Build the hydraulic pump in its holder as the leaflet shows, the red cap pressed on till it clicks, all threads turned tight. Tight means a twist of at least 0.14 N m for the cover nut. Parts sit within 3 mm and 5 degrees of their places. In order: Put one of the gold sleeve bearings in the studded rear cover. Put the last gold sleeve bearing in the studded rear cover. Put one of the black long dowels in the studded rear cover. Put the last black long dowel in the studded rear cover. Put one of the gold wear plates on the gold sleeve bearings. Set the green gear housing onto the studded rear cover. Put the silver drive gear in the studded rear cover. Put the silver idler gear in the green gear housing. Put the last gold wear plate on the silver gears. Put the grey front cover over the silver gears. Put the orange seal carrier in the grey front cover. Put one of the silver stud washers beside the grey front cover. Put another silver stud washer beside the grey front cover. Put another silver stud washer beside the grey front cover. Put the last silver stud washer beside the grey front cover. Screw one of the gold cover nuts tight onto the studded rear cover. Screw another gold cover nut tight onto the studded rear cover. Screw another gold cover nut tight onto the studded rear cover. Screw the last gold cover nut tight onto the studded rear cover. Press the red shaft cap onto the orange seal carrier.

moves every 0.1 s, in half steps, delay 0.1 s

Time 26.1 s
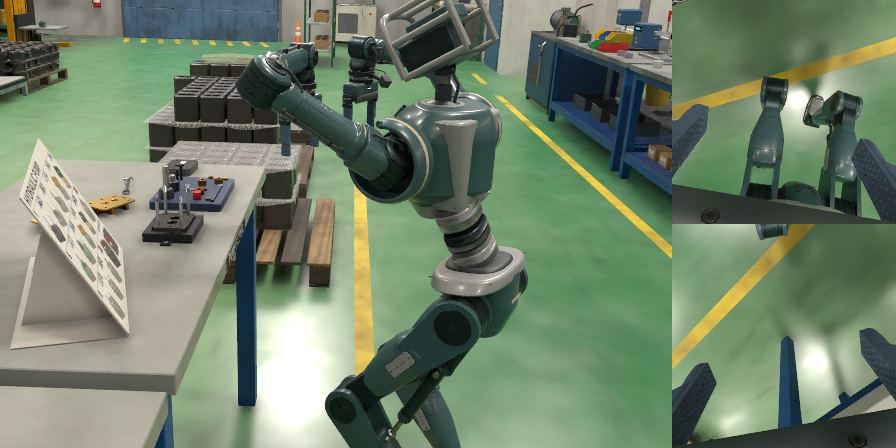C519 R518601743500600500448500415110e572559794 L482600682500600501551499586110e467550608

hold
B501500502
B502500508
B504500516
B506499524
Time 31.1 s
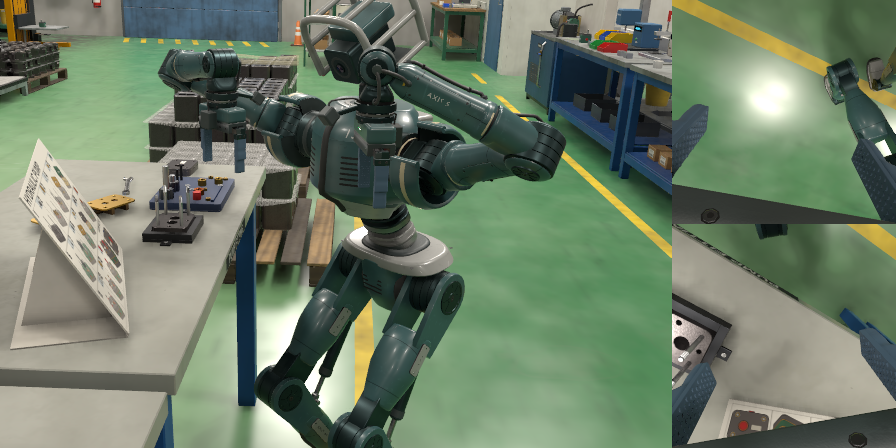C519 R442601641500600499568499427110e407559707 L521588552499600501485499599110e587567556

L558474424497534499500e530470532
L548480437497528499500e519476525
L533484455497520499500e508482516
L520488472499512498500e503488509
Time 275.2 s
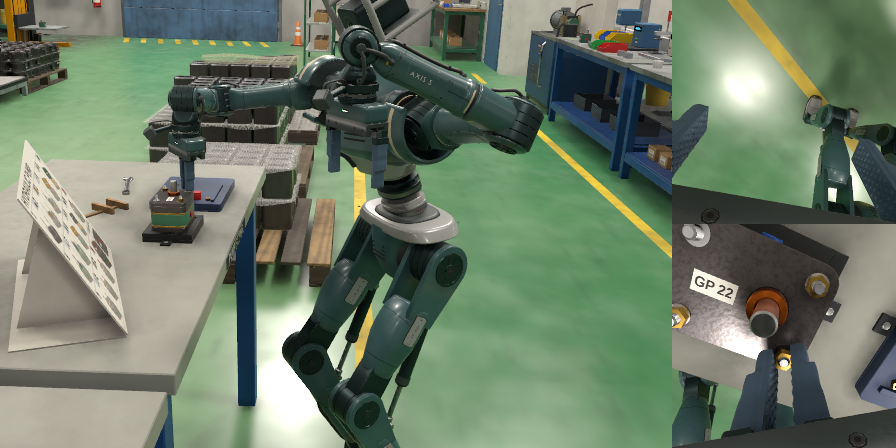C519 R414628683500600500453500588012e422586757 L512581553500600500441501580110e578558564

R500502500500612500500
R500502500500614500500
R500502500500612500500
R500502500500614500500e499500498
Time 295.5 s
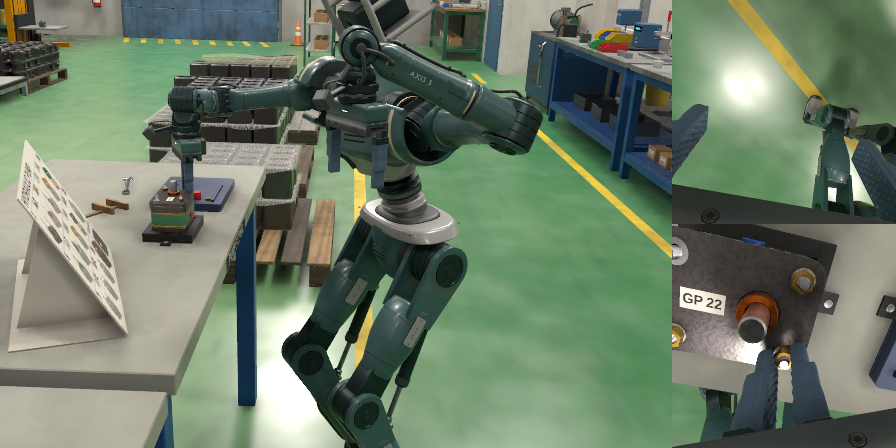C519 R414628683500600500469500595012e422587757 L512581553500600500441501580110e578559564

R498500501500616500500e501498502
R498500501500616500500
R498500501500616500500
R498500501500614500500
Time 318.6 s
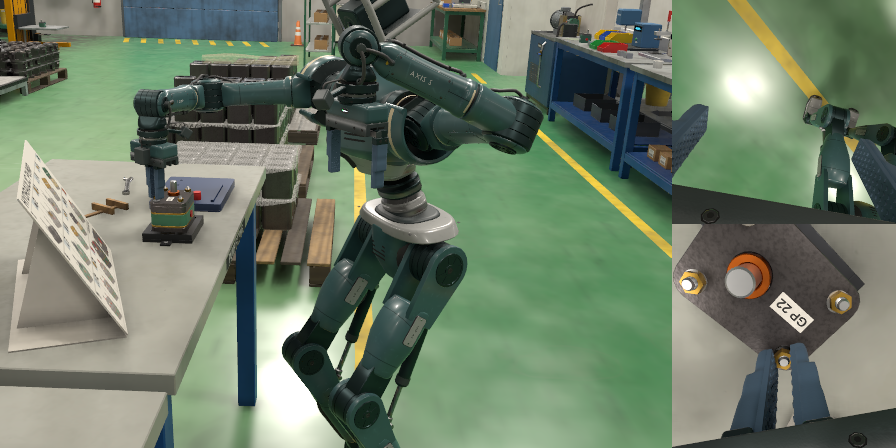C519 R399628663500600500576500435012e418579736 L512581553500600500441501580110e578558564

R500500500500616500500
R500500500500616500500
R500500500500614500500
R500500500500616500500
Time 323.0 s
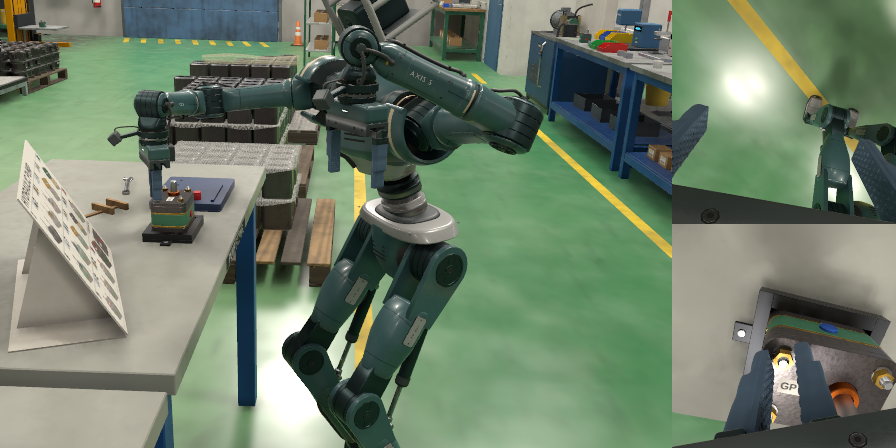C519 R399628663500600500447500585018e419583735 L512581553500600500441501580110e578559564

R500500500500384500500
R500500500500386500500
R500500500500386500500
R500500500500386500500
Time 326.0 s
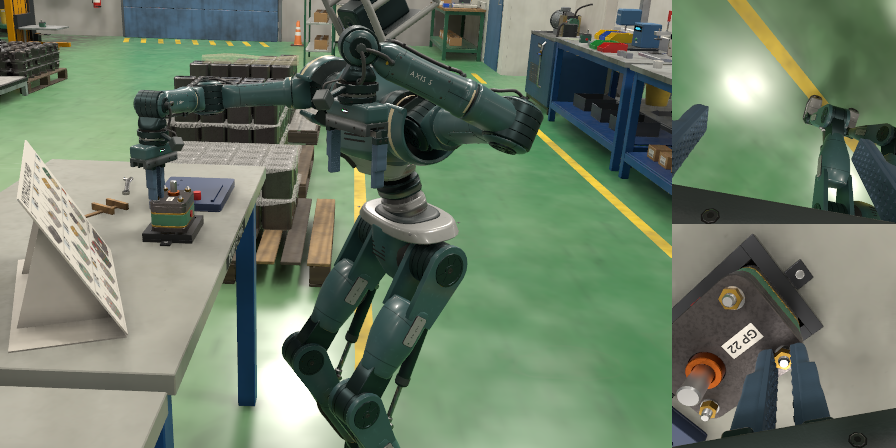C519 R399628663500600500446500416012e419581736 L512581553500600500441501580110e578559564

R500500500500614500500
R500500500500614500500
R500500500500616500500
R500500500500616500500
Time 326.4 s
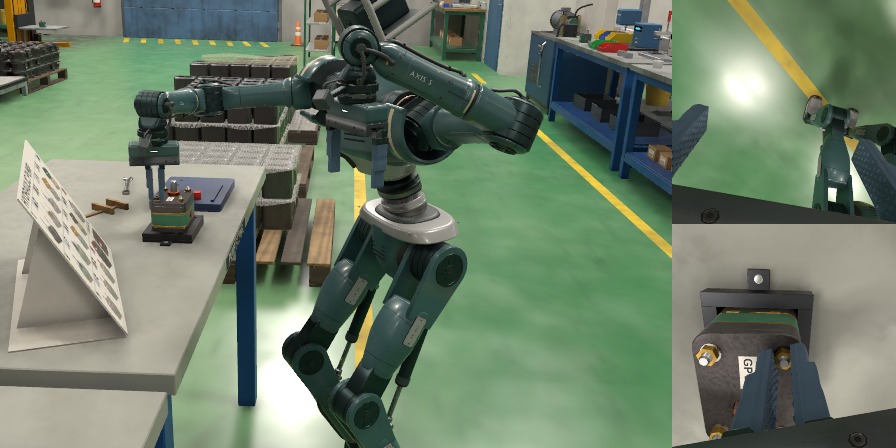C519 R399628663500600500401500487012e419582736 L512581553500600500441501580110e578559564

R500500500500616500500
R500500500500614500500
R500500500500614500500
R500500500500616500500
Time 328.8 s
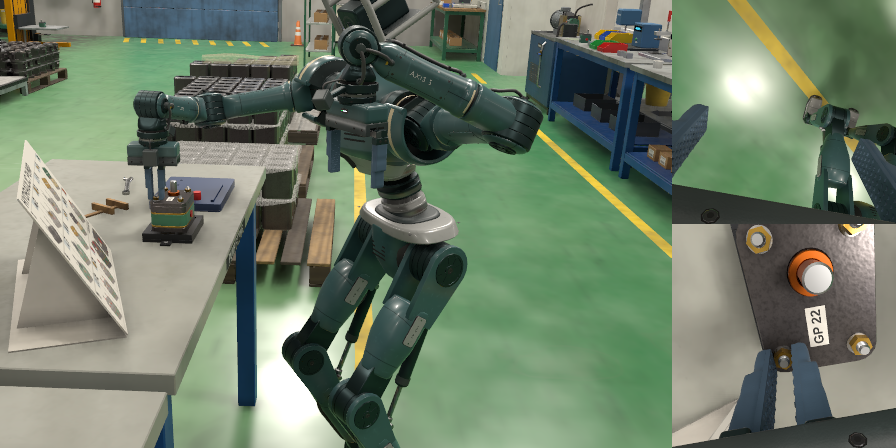C519 R399628663500600500600500502018e420588734 L511581553501600500441501580110e578559564

hold
R500502500500474500500
R500502500500428500500
R500500500500396500500
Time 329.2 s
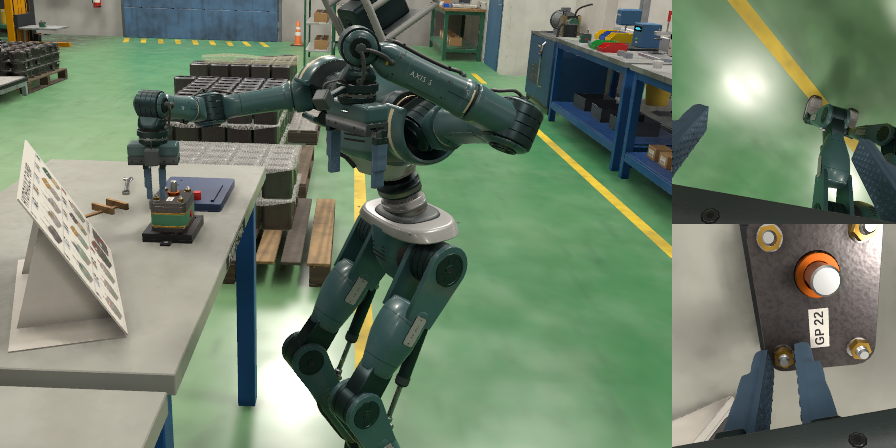C519 R399628663500600500599500517018e420588734 L511581553501600500441501580110e578558564

R500500500500384500500
R501500502500386500500
R501500502500386500500
R498500501500386500500
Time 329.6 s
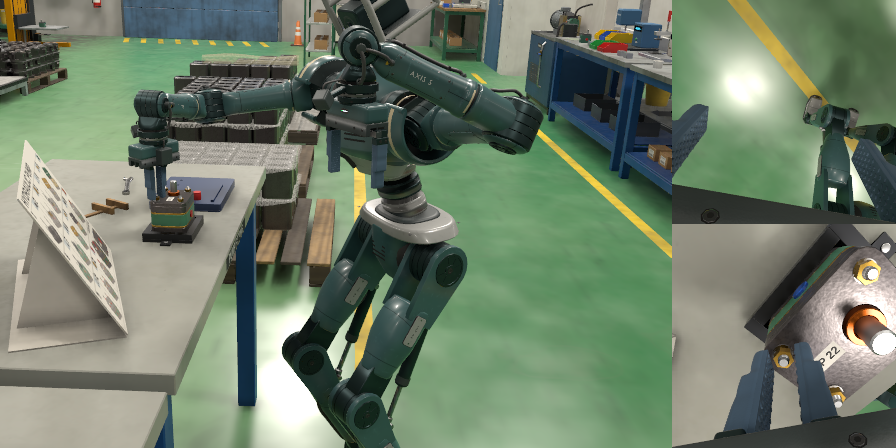C519 R400628663500600500551500586018e419586735 L512581553501600500441501580110e578559564

R498500501500384500500
R500500500500384500500
R500500500500384500500
R500500500500386500500
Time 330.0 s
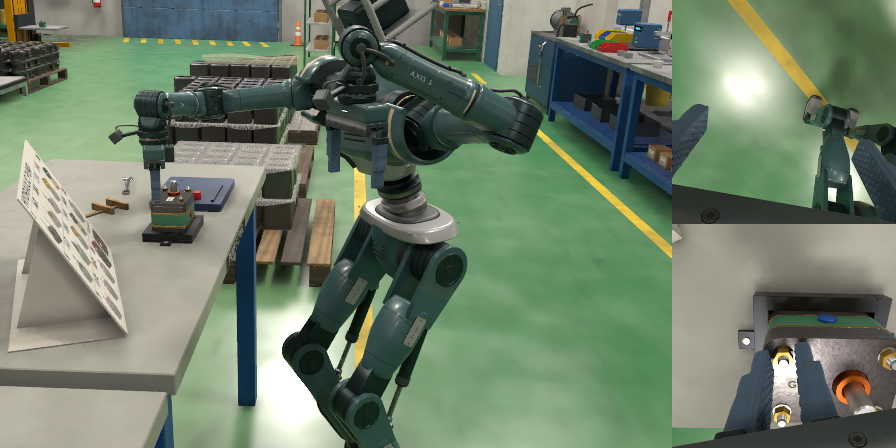C519 R399628663500600500467500594018e419584735 L512581553500600500441501580110e578559564

R500500500500386500500
R500500500500386500500
R500500500500386500500
R500500500500386500500
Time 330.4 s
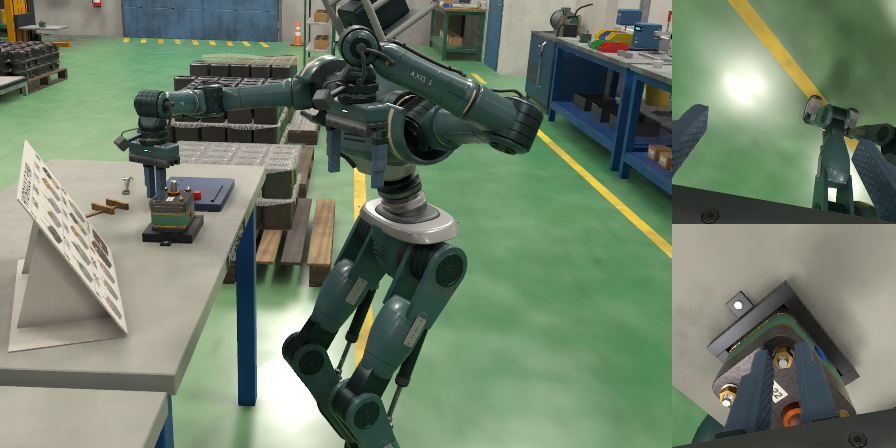C519 R399628663500600500406500535018e419583736 L512581553500600500441501580110e578559564

R500500500500386500500
R500500500500384500500
R500500500500384500500
R500500500500384500500
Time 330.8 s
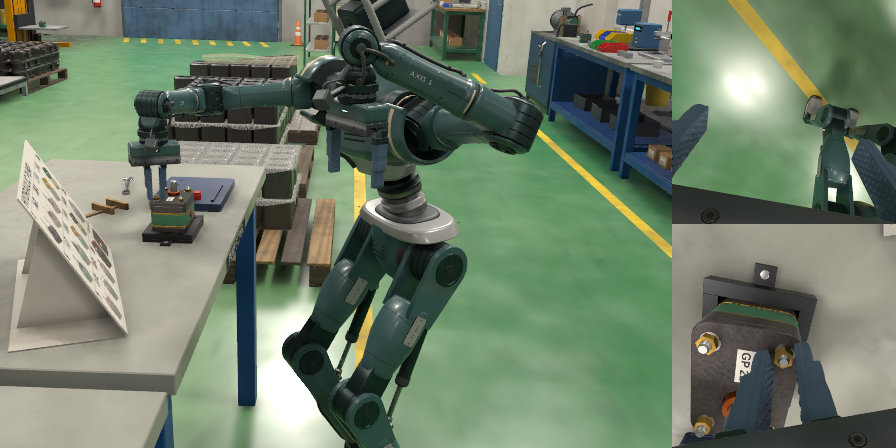C519 R399628663500600500413500451018e419582736 L512581553500600500441501580110e578559564

R500500500500386500500
R500500500500386500500
R500500500500384500500
R500500500502384499500
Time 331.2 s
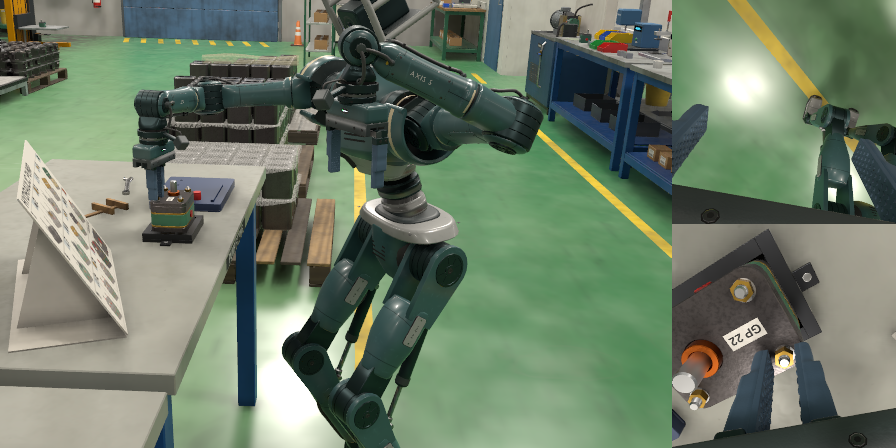C519 R399628663500600499481499402018e418580736 L512581553500600500441501580110e578559564

R500500500502384499500
R500500500500410500500
R500500500500458500500
R500500500500488500500
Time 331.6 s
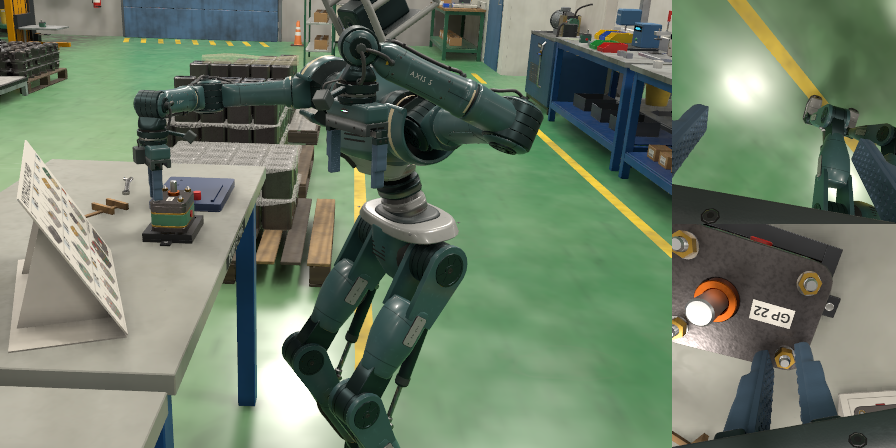C519 R399628663500600500551500414018e418580736 L512581553500600500441501580110e578559564

hold
hold
R500500500500502500482
hold
hold
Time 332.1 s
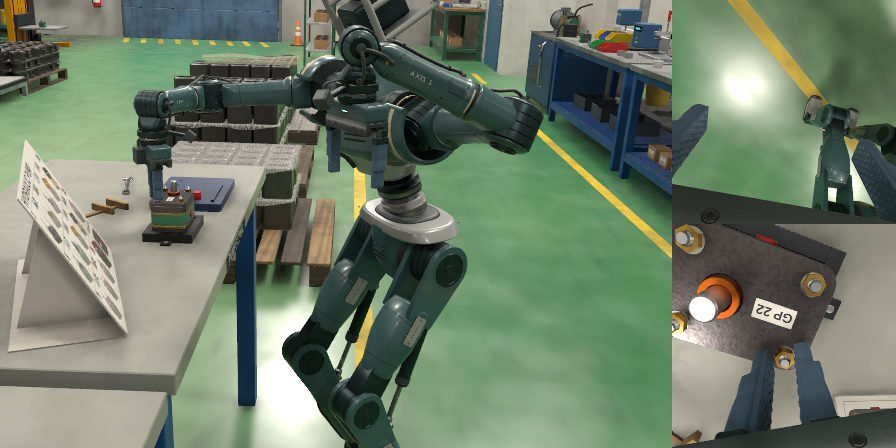C519 R399628663500600500552500415013e418580736 L512581553500600500441501580110e578559564

hold
R500500500500526500500
R500500500500572500500
R500500500500604500500
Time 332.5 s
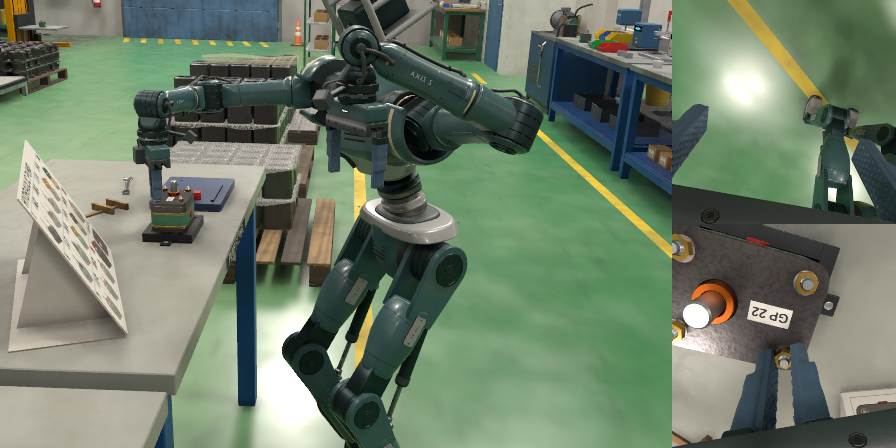C519 R399628663500600500538500408012e418580736 L512581553500600500441501580110e578559564

R500500500500614500500
R500500500500614500500
R500500500500616500500
R500500500500616500500
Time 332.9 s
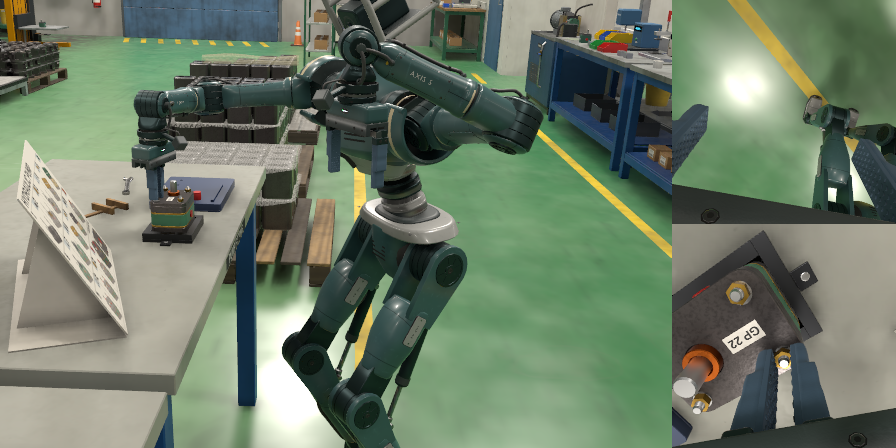C519 R399628663500600500456500410012e419581736 L512581553500600500441501580110e578559564

R500500500500616500500e500500500
R500500500500614500500
R500500500500616500500
R500500500500614500500
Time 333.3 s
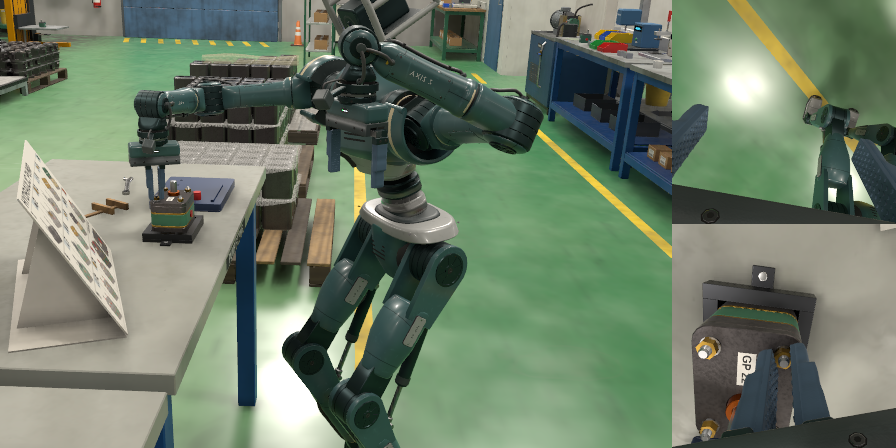C519 R399628663500600500403500477012e419581736 L512581553500600500441501580110e578558564

R500500500500614500500
R500500500500614500500
R500500500500616500500
R500500500500616500500
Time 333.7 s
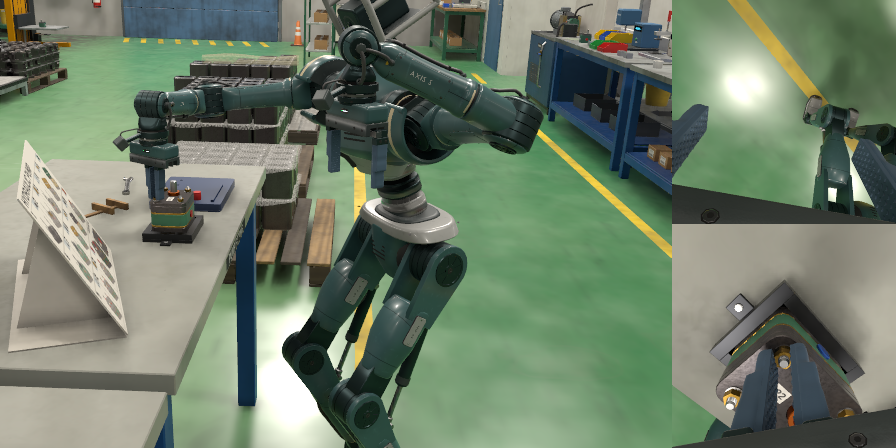C519 R399628663500600500420500560012e419583736 L512581553501600500441501580110e578558564

R500500500500616500500
R500500500500614500500
R500500500500614500500
R500500500500614500500
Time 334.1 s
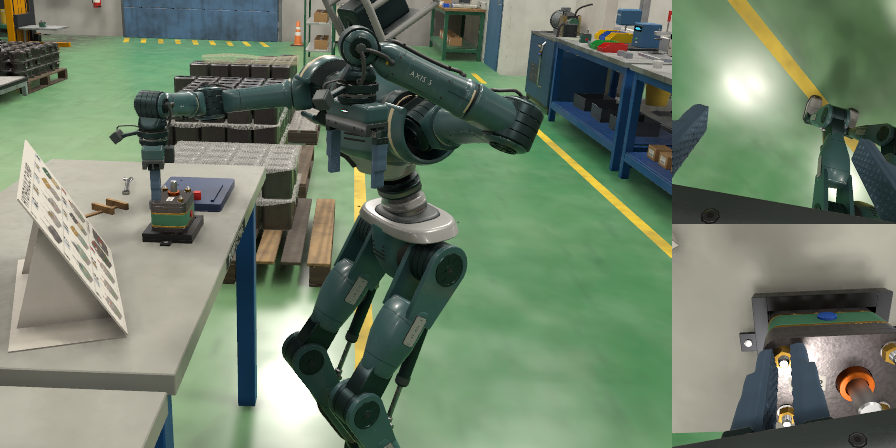C519 R399628663500600500494500600012e419584735 L512581553501600500441501580110e578558564

R500500500500616500500
R500500500500616500500
R500500500500616500500
R500500500500614500500
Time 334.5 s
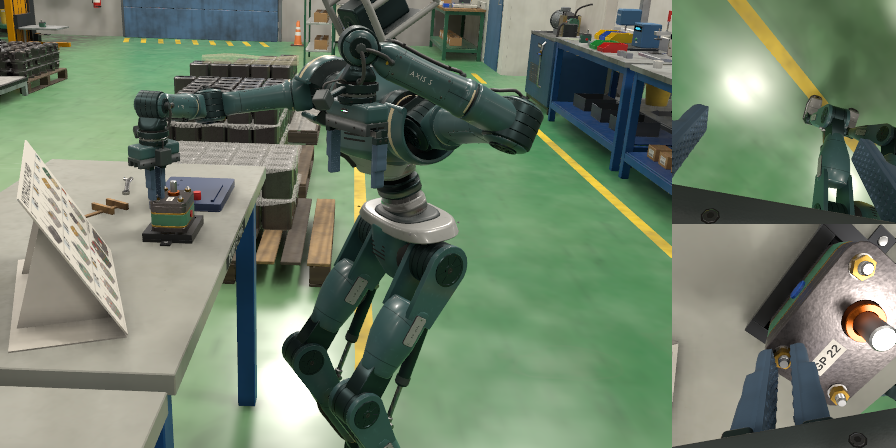C519 R399628663500600500572500569012e419586735 L511581553501600500441501580110e578558564

R500500500500616500500
R500498500500590500500
R500498500500544500500
hold
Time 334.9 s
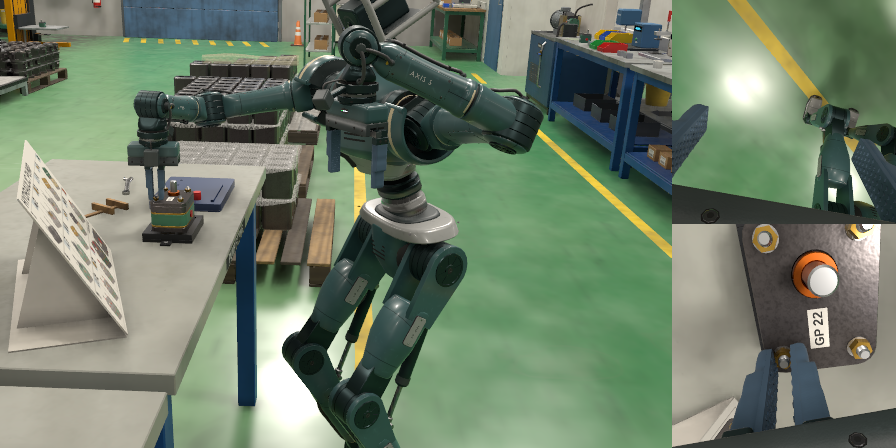C519 R399628663500600500600500503012e420588734 L511581553501600500441501580110e578558564

hold
R500498500500500500510
R500498500500500500506
R500500500
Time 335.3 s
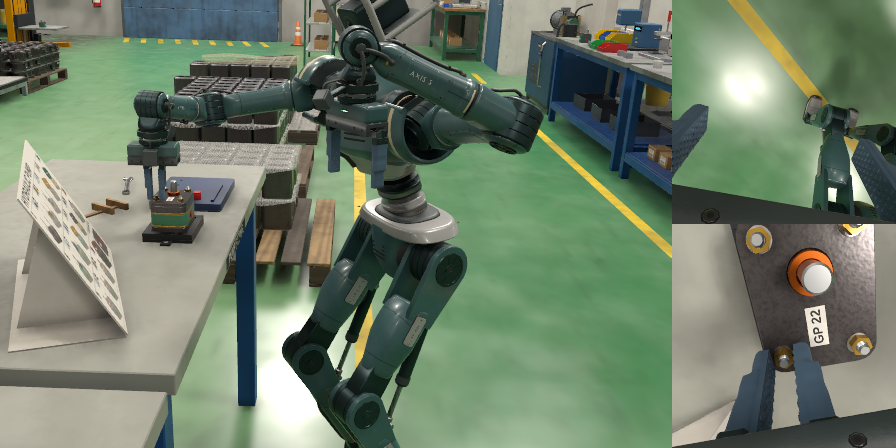C519 R399628663500600500600500502021e420588734 L512581553500600500441501580110e578558564

hold
R500502500500492500500
R500500500500450500500
R500500500500408500500
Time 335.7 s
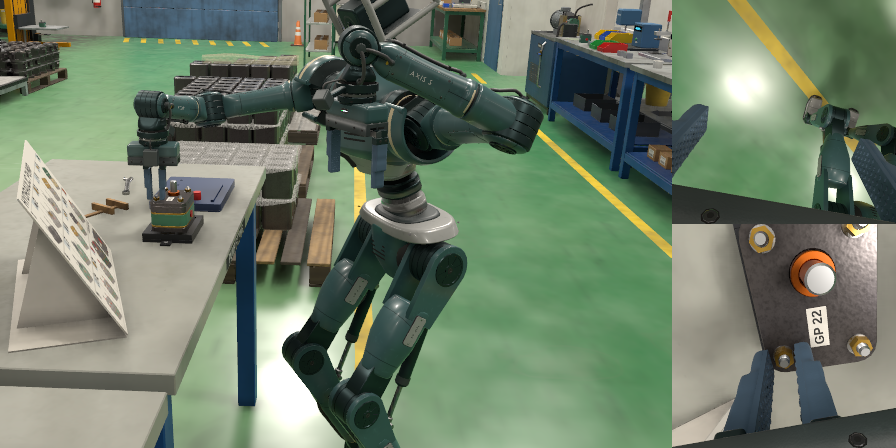C519 R399628663500600500600500510018e420588734 L512581553501600500441501580110e578558564

R500500500500390500500
R500500500500386500500
R500500500500384500500
R501500502500386500500
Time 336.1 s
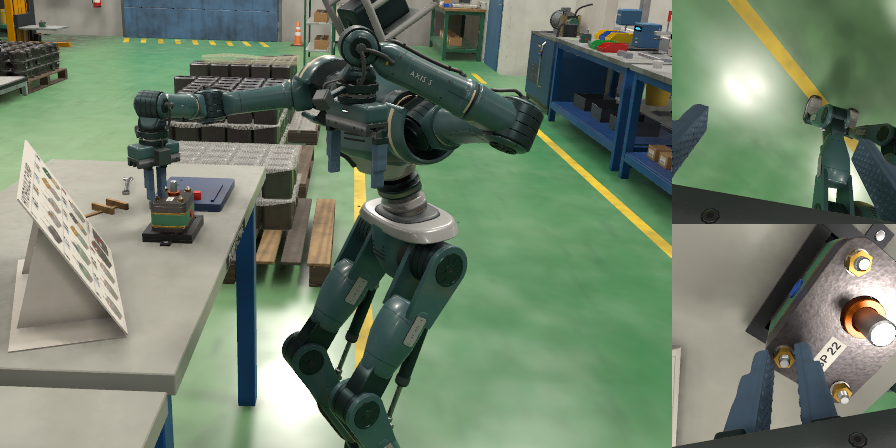C519 R399628663500600500560500580018e419586735 L512581553501600500441501580110e578558564

R499500503500386500500
R500500500500384500500
R500500500500384500500
R500500500500384500500
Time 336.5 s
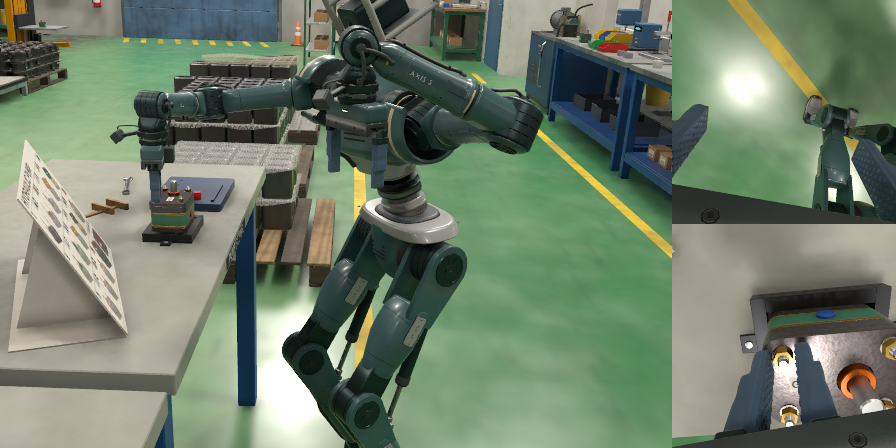C519 R399628663500600500478500598018e419584735 L512581553500600500441501580110e578558564

R500500500500384500500
R500500500500386500500
R500500500500384500500
R500500500500386500500
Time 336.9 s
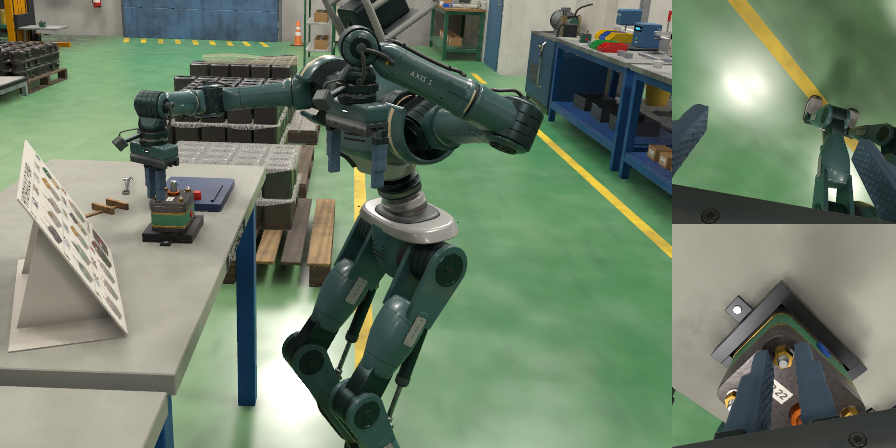C519 R399628664500600500411500545018e419583736 L512581553500600500441501580110e578558564

R500500500500386500500
R499500498500386500500
R500500500500384500500
R500500500500384500500
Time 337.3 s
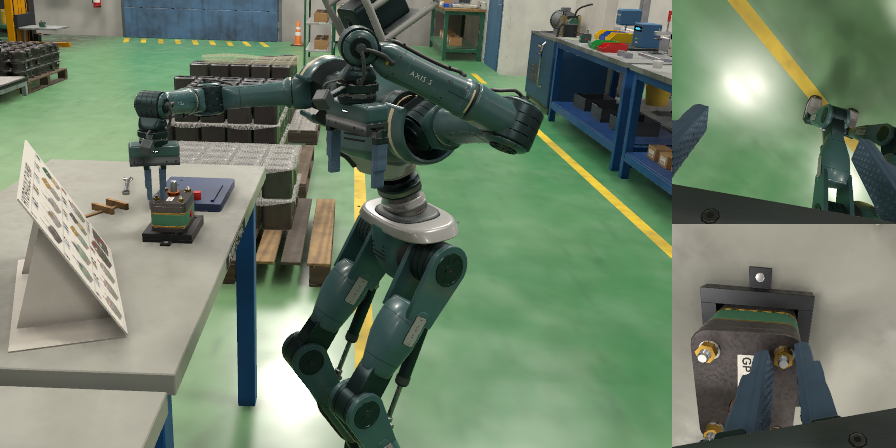C519 R399628663500600500408500461018e419581736 L512581553500600500441501580110e578558564

R500500500500386500500
R500500500500386500500
R500500500500386500500
R500500500500384500500
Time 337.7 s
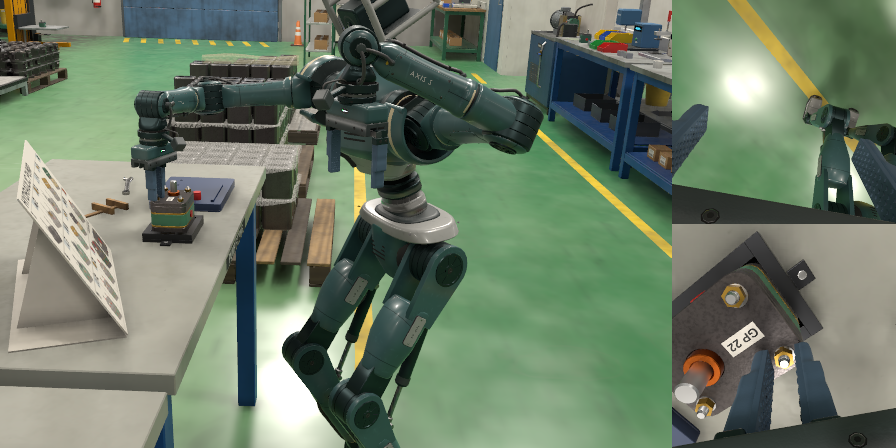C519 R399628663500600500470499404018e419580736 L512581553500600500441501580110e578558564

R500500500502384499500
R500500500502392499500
R500500500500434500500
hold
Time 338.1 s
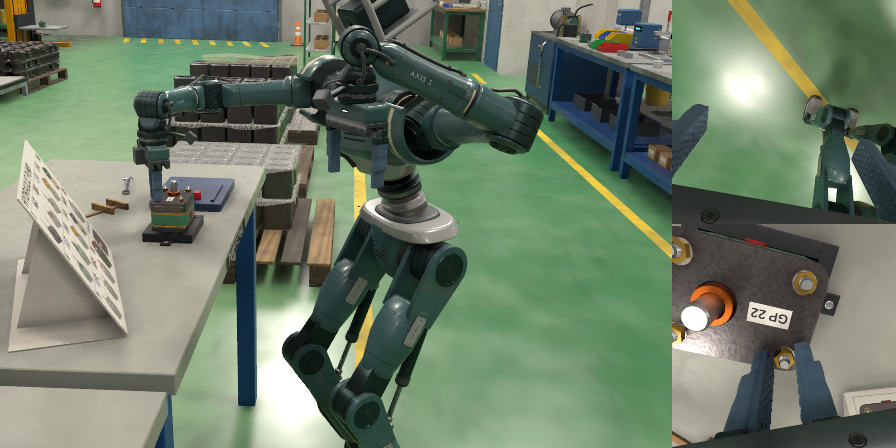C519 R399628663500600500548500412018e418579736 L512581553501600500441501580110e578558564

R500500500500496500500
hold
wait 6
R500500500500500500482
hold
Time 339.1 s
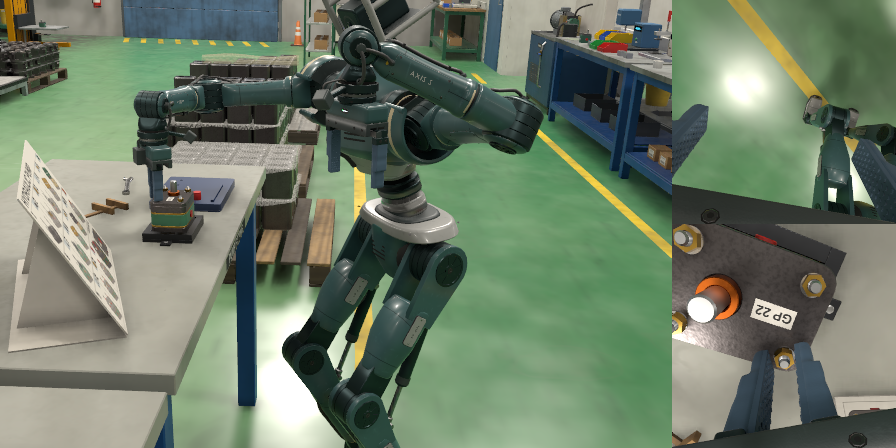C519 R399628663500600500552500415018e418579736 L512581553500600500441501580110e578558564

hold
hold
hold
hold
R500500500500528500500
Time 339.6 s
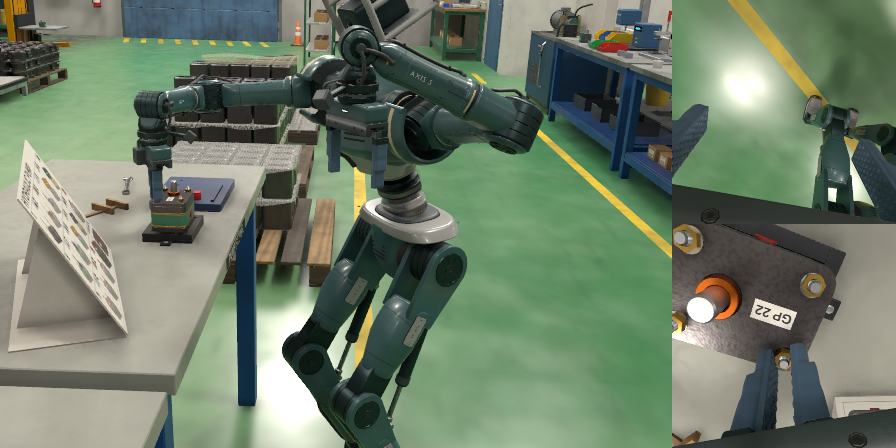C519 R399628663500600500552500415012e418579736 L512581553500600500441501580110e578558564

R500502500500574500500
R500502500500606500500
R500500500500616500500
R500500500500618500500
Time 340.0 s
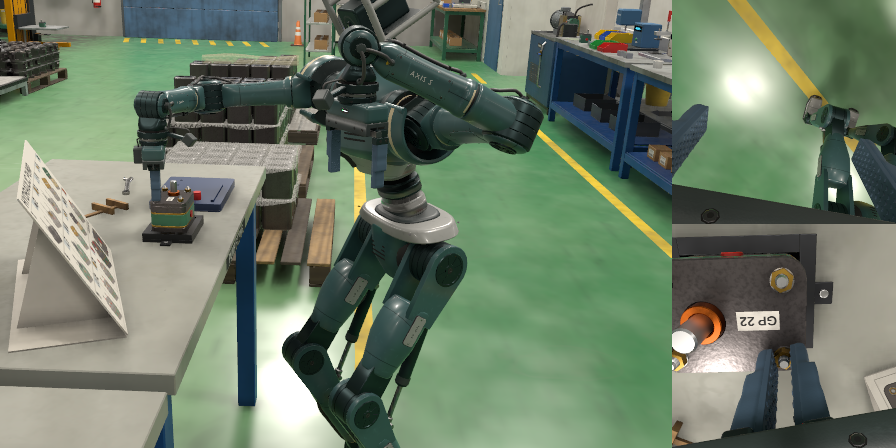C519 R399628663500600500507500400012e418580736 L512581553500600500441501580110e578558564

R500500500500616500500
R500500500500616500500
R500500500500616500500
R500500500500616500500
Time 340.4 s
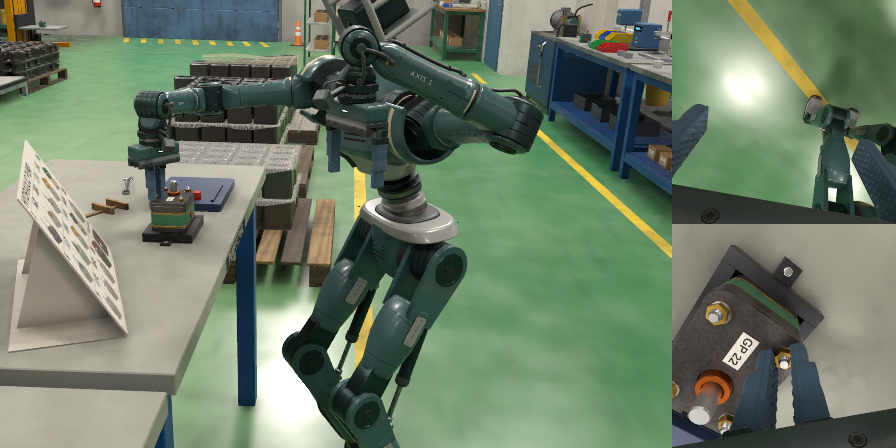C519 R399629663500600500427500432012e419581736 L512581553500600500441501580110e578558564

R500500500500618500500
R500500500500616500500
R500500500500616500500
R500500500500616500500
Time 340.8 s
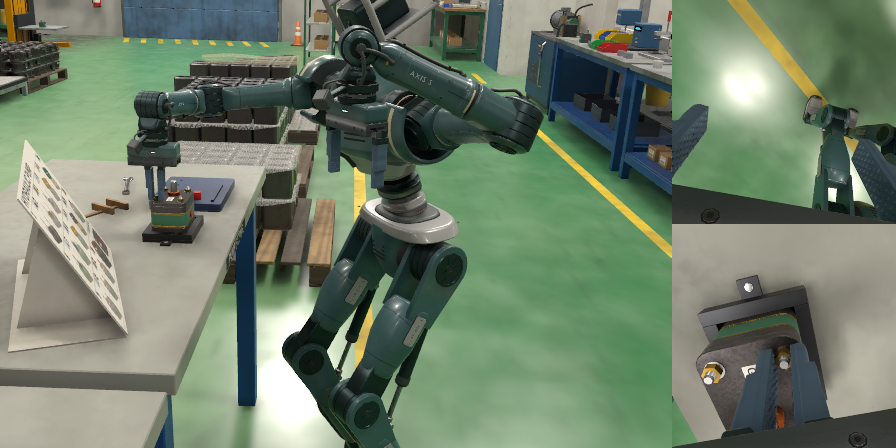C519 R399629663500600500401500514012e419583736 L512581553500600500441501580110e578558564

R500500500500618500500
R500500500500618500500
R500500500500616500500
R500500500500616500500e499500498
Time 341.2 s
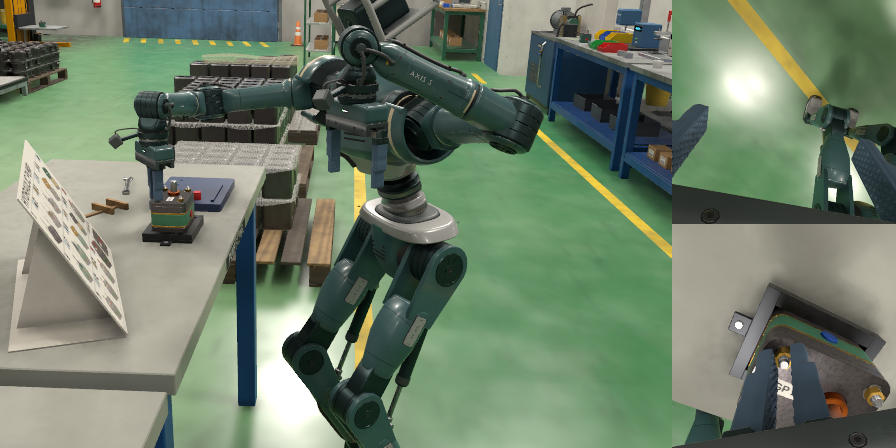C519 R399629663500600500448500586012e419584735 L512581553501600500441501580110e578558564

R500500500500618500500
R500500500500618500500
R500500500500620500500
R500500500500592500500
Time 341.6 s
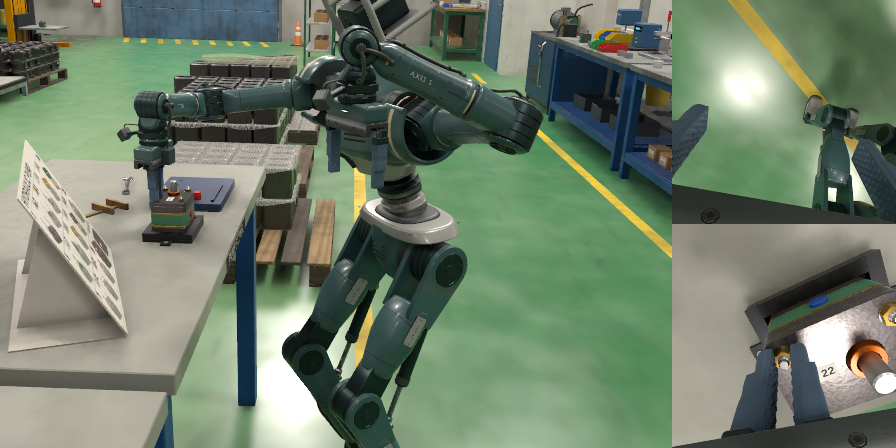C519 R399629663500600500533500595012e419585735 L512581553501600500441501580110e578559564

R498500501500546500500
hold
R498500501500506500500
hold
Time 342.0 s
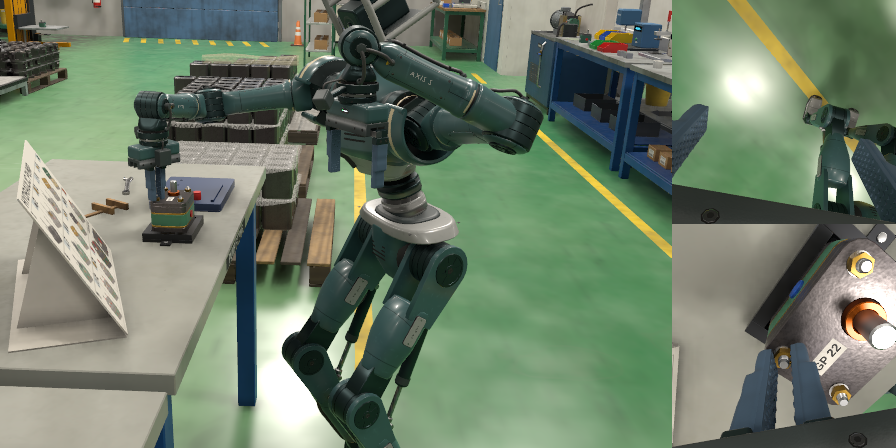C519 R399629663500600500567500574012e419586735 L512581553500600500441501580110e578559564

hold
R498500501500504500510
R498500501500502500506
hold
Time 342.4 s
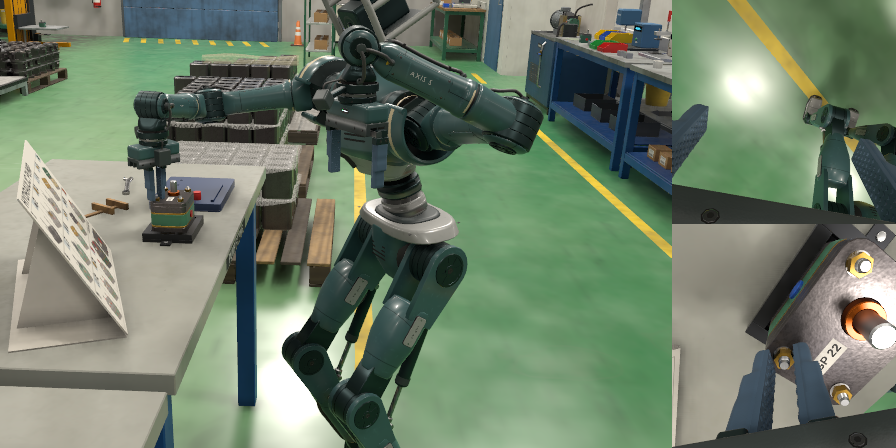C519 R399629663500600500568500573020e419586735 L512581553500600500441501580110e578559564

R502500499
hold
hold
hold
R500484500
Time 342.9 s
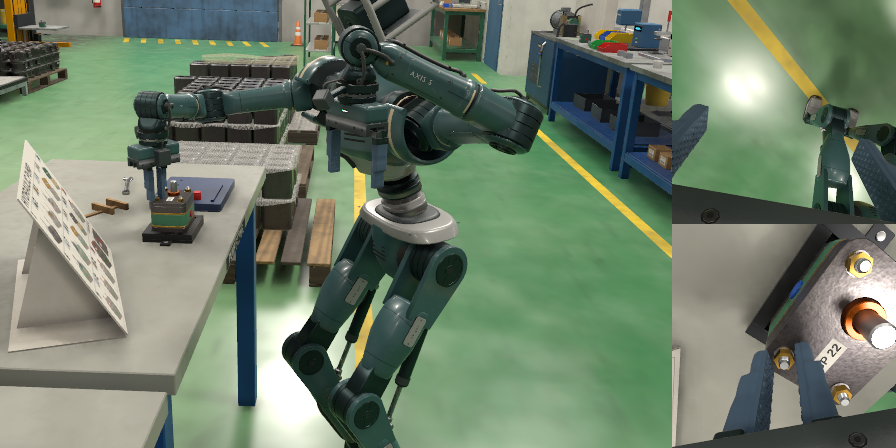C519 R399629663500600500568500573019e419586735 L512581553500600500441501580110e578559564

R501464502
R503444508
R504434518500498500515e495450517
R506446534500496500500e496440537
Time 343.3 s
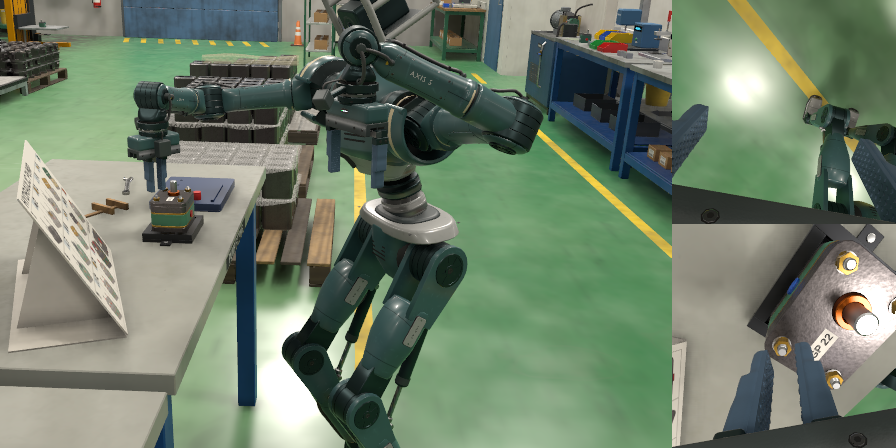C519 R400622664500600500568500573019e419583735 L512581553501600500441501580110e578559564

R510470554502494499500e501460557
R514502576502492499500e508498578
R517528591500490500500e515518590
R518546600500490500500e524518604
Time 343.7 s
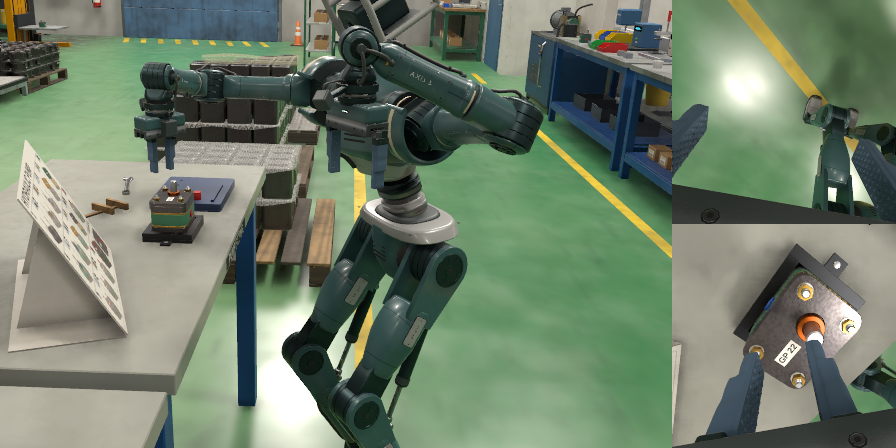C519 R402614675500600500565500576034e419575747 L512581553501600500441500580110e578559564

R520552605499488498500e535516606
R522552605501488497500
R522552605500488500500
R520554599500488500500
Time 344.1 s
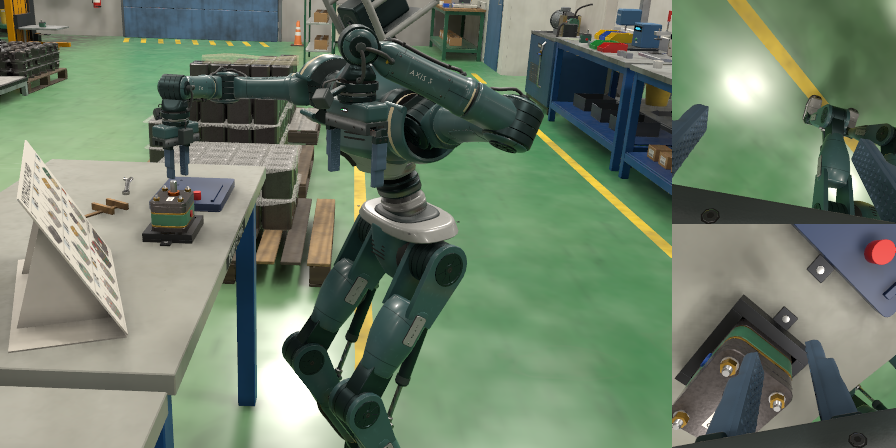C519 R406625698500600500558500581034e426578770 L511580553500600500441500581110e578558564

R517544590500490500500
R513538574502492499500
R512528557501494497500
R508520540499496498500
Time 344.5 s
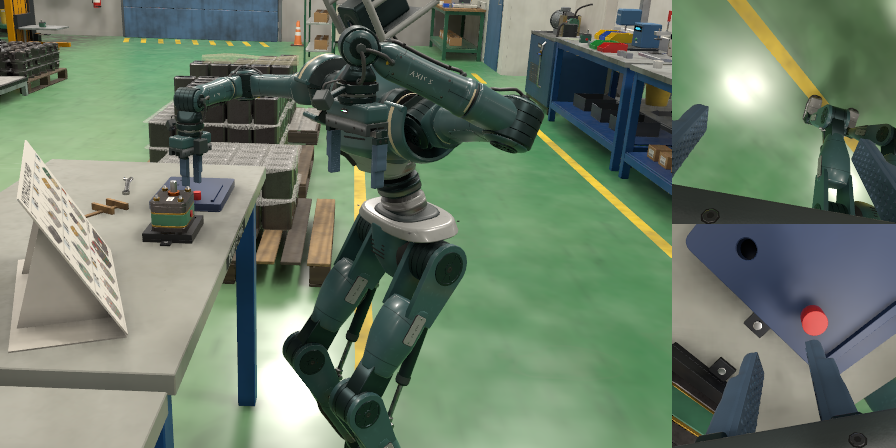C519 R410635718499600500552500586034e438579788 L512581553500600500441500580110e578558564

R504512524500498500500
hold
hold
R500500500
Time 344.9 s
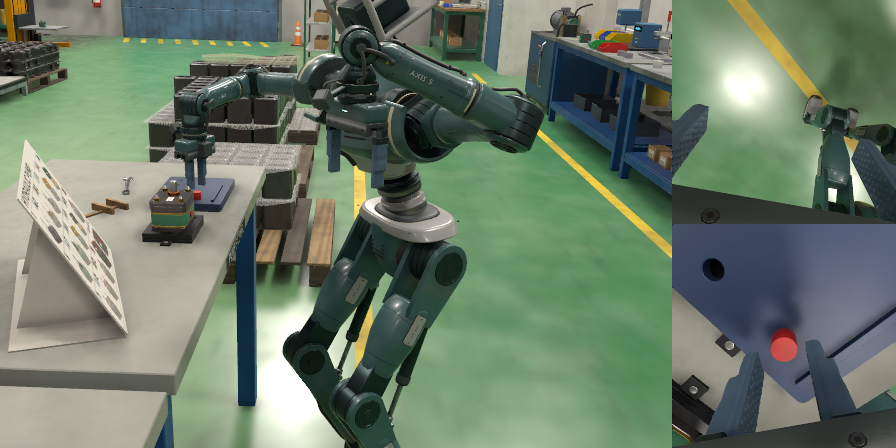C519 R411638724500600500550500587034e443578792 L512581553500600500441501580110e578558564

hold
R500502500
R500506500
R500514500
R500526500
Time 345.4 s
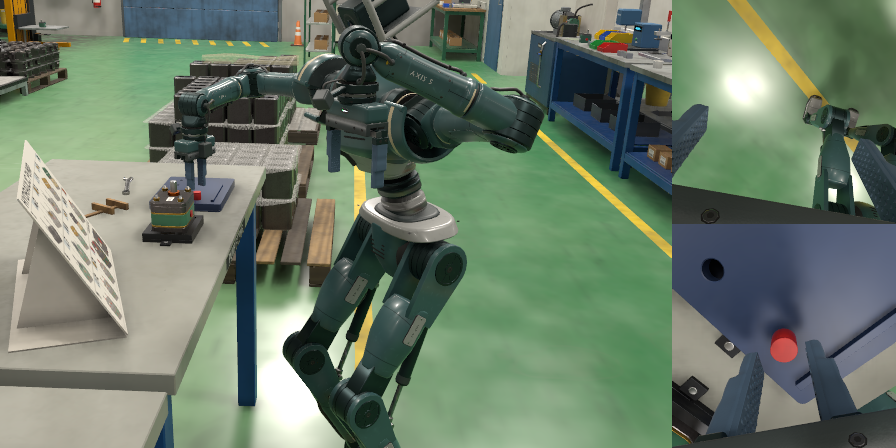C519 R411639724500600500550500587034e443578792 L512581553500600500441501580110e578558564

R500534500
R500528500
R500518500
hold
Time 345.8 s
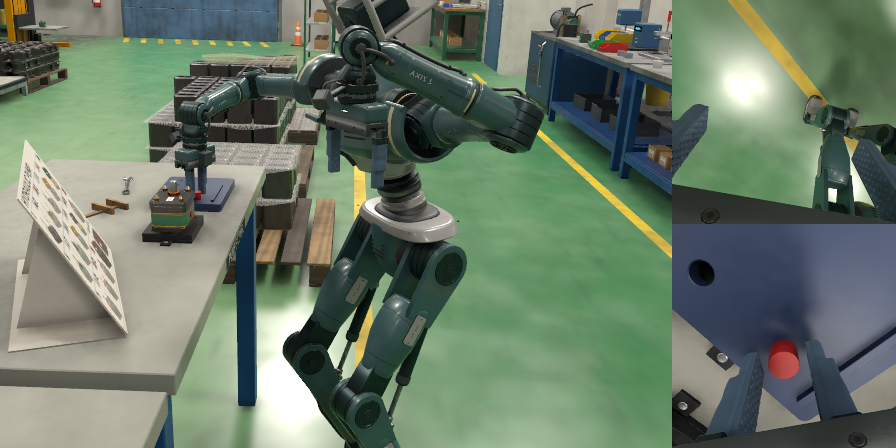C519 R411645724500600500550500587034e442579792 L511581553501600500441501580110e578558564

R500502500
R500500500500500500467
hold
hold
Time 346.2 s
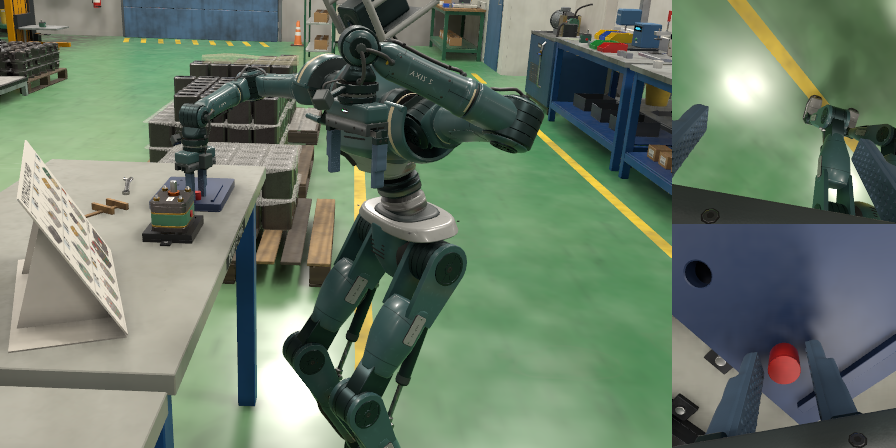C519 R411646724500600500550500587031e442579791 L512581553501600500441501580110e578558564

hold
hold
hold
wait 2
R500486500
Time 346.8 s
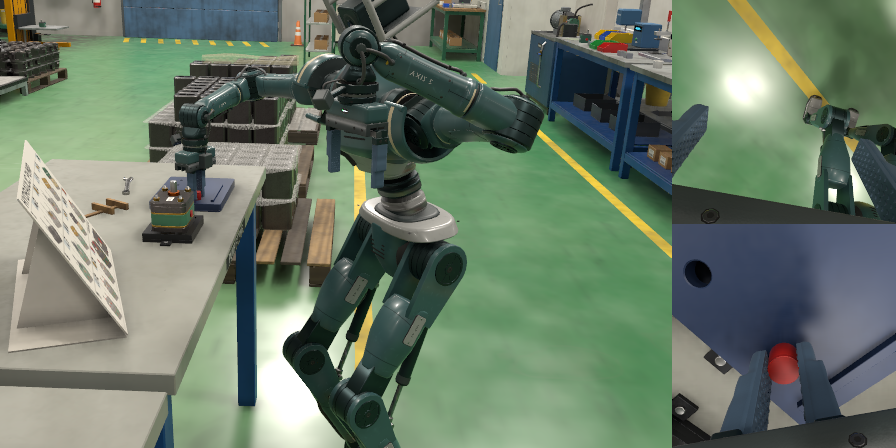C519 R411646724500600500550500587021e442579791 L512581553501600500441501580110e578558564

R499468498
R498444488500498500500
R496428476500496500500
R495426457500492500500
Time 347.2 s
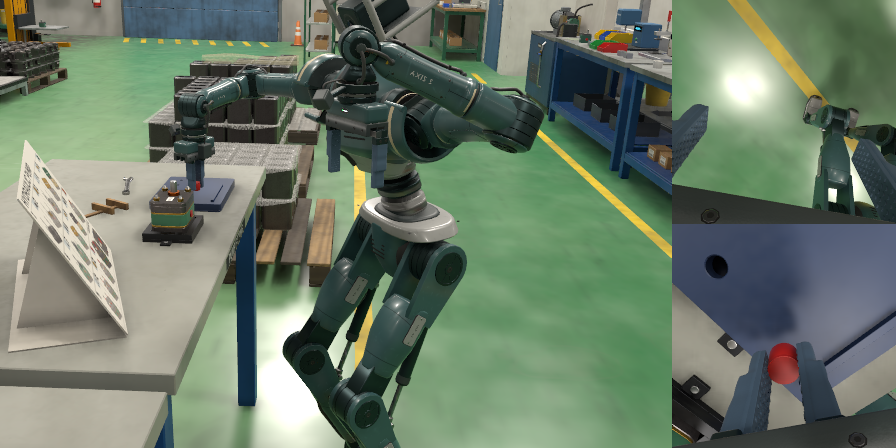C519 R411639723500600500549500587021e442578791 L512581553501600500441501580110e578558564

R495432438500490500500
R492446418500488500500
R490458404500486500500e440496415
R489466396500486500500e444494401
